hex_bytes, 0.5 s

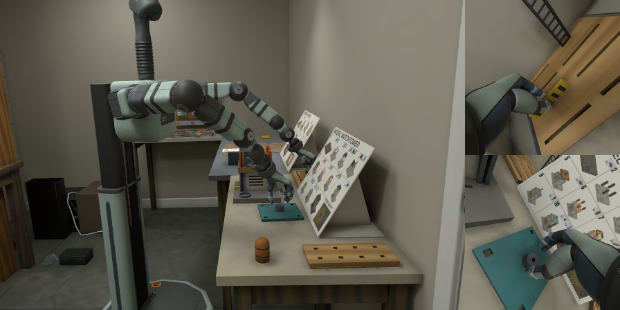R 148 418 1150, -1 100 2, 95 0 32, 42, tips 13 12 105, 20 67 106, 5 66 105, -8 34 55. L 335 437 1566, 0 100 0, -100 0 3, 0, tips 13 -33 105, 14 -47 106, 6 -37 62, -8 -34 55. Base. Camera 1267, -1 22 98, 100 4 0

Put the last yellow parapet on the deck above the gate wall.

8008008008008008007A18008008008008008008008008008008008007FE7FB66A800800800FFF7FF8067ED7F97FB7EE8017FF7D98008007E5800800800
